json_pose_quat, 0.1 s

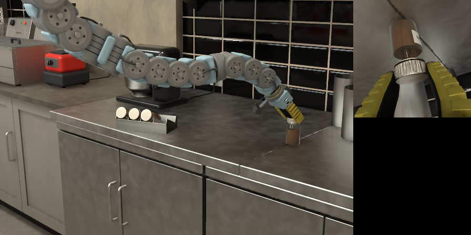R 898 -311 96, 63 -22 -74, 33 94 0, 42. Camera -635 -1213 557, 69 67 -25, 69 -72 -1
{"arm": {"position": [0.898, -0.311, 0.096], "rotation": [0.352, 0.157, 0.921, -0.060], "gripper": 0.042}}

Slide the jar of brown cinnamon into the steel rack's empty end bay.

{"arm": {"position": [0.895, -0.309, 0.099], "rotation": [0.352, 0.162, 0.920, -0.057], "gripper": 0.032}}
